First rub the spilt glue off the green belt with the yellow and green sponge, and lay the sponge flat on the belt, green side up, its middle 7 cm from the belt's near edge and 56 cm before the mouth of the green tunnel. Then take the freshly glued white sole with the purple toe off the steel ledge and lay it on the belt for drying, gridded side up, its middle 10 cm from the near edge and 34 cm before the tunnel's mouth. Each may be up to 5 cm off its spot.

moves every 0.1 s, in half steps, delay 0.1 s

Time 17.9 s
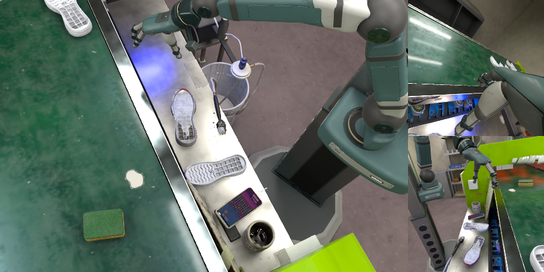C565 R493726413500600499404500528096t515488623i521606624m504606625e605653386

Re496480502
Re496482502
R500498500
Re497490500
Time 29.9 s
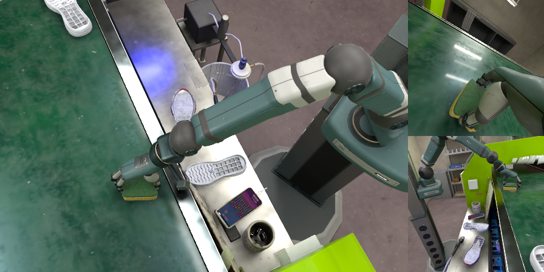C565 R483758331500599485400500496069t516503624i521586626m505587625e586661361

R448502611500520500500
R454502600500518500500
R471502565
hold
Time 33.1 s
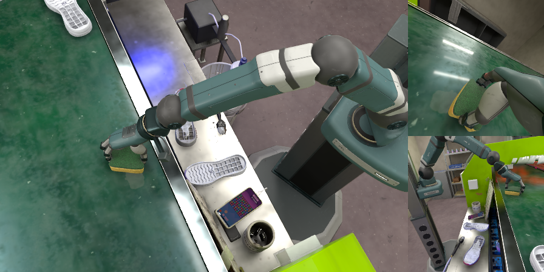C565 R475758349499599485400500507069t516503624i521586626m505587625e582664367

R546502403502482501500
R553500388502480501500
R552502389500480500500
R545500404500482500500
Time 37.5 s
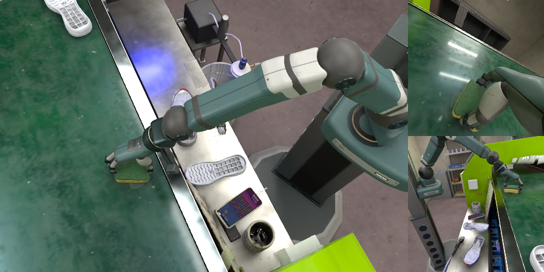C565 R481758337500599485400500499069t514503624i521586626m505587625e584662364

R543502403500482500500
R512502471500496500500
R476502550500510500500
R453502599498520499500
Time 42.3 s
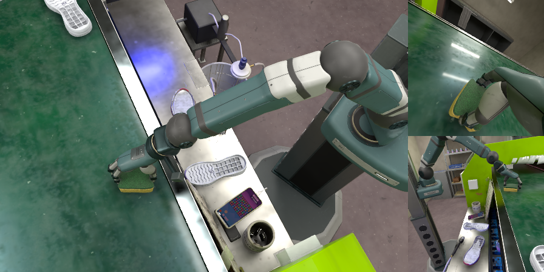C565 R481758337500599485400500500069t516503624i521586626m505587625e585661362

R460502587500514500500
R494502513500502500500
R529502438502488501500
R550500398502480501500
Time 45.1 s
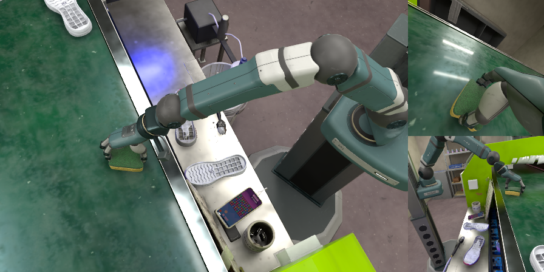C565 R476758346499599485400500506069t515503624i521586626m505587625e582664367

R553502388500480500500
R552502389500480500500
R540500413500484500500
R506502487500498500500
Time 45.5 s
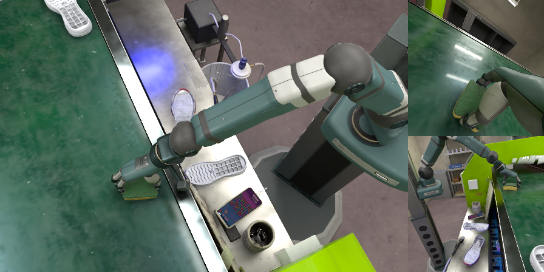C565 R486758325501599485400500492069t514503624i521586626m505587625e586660360

R469502561500512500500
R450502602500520500500
R448502611500520500500
R449500609500520500500
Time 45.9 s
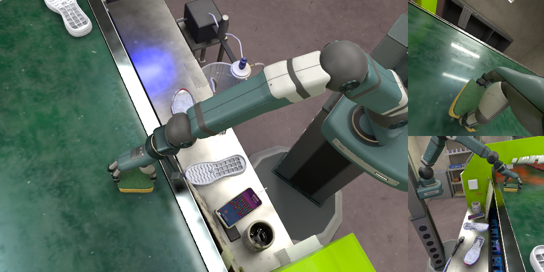C565 R482758334500599485400500498069t516503624i521586626m505587625e585661362

R455502599500518500500
R472502563
hold
hold
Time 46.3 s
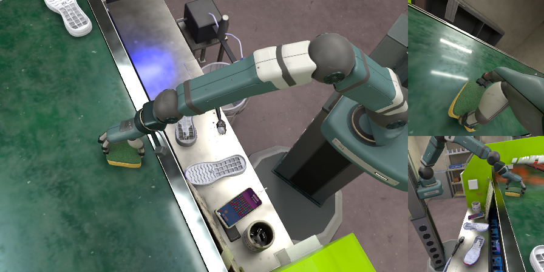C565 R474758352499599485400500509069t516503624i521586626m505587625e581664369

hold
R497502503
R506502487500498500500
R525502445500490500500
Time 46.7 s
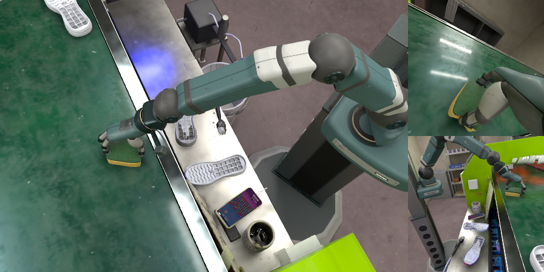C565 R474758352499599485400500509069t516503624i521586626m505587625e581665369

R542502410500484500500
R551502388500480500500
R553502385500480500500
R552502387500478500500
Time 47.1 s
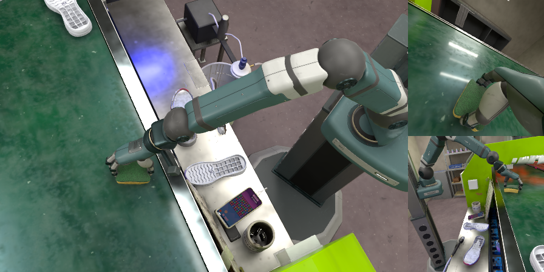C565 R482758335500599485400500498069t514503624i521586626m505587625e584662364

R539500417
R502500494500500500500
R467502566500514500500
R449502603500520500500
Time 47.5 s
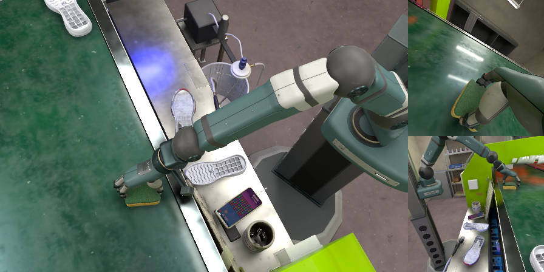C565 R486758327501599485400499493069t515503624i521586626m505587625e587660359

R448502611500520500500
R449500609500520500500
R464502580500514500500
R499502504500500500500
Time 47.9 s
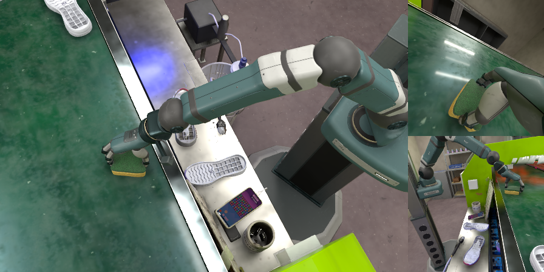C565 R476758347499599485400500507069t516503624i521586626m505587625e582663366

R531500432502486501500
R551500394502480501500
R555502386500480500500
R552502389500480500500
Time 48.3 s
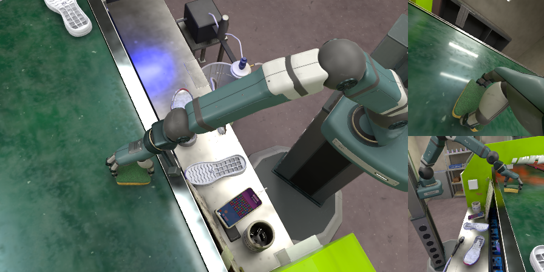C565 R482758335500599485400500498069t514503624i521586626m505587625e584662364

R536502420500486500500
R501502496500500500500
R467502566500514500500
R449502603498520499500
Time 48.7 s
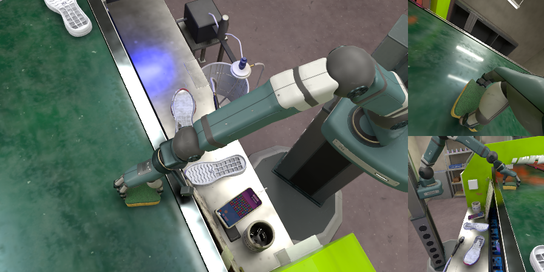C565 R486758326500599485400499493069t515503624i521586626m505587625e587660359

R448502611500520500500
R449500609500520500500
R457502597500516500500
R474502559
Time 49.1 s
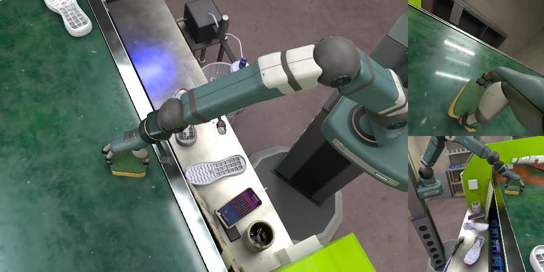C565 R476758347499599485400500507069t516503624i521586626m505587625e582663366

R491502523
hold
R500502503500500500500
R496498507
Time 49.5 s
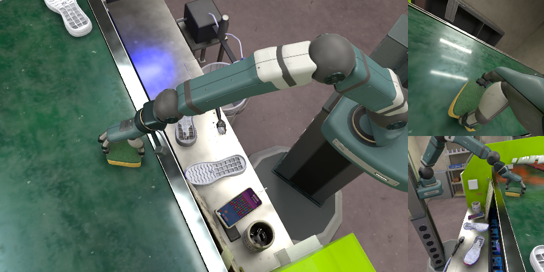C565 R474758352499599485400500509069t516503624i521586626m505587625e581665369

R493486518500502500500
R486476532500506500500
R477466551499510502500
R470468569500512500500
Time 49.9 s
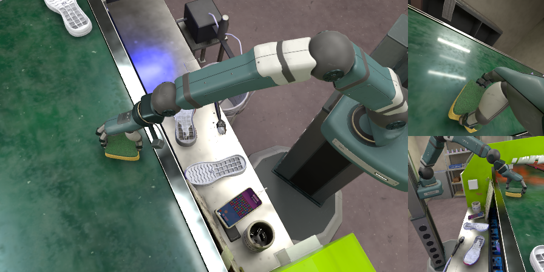C565 R472755357498599485401500512069t515503624i521586626m505587625e581664370

R464480582502512501500
R463496587502514501500
R464510582500512500500
R471520568500510500500
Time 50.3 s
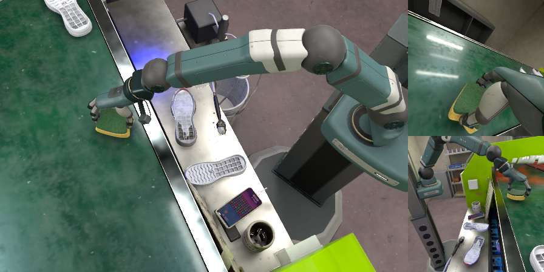C565 R464752373497599485402500521069t515503624i521585626m505587625e578667376

R481528544500506500500
R491526523
R497514510500502500500
hold
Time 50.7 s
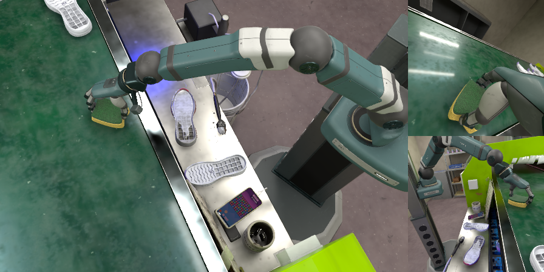C565 R461756381496599486403500525069t515503624i521585626m505587625e574673380

hold
hold
Rt500506501i500497500
Rt500497501i500508499m499503500
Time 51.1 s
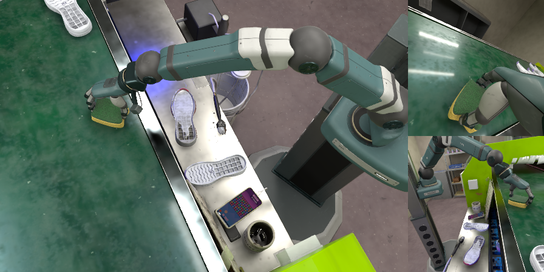C565 R461757381496599486403500526069t515503624i521585626m505587625e574673380

Rt499484498i500525493m499515497
Rt500471489i500535487m499533489
Rt500471485i500533484m500533486
Rt502480487
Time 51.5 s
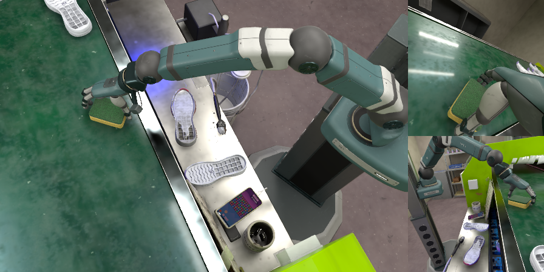C565 R461757381496599486403500526096t515480619i521614617m504610620e574673380

Rt500489491i500511492
Ri500504497m500507495
Rt500497497
R503492500t500504505i500491508m500492508
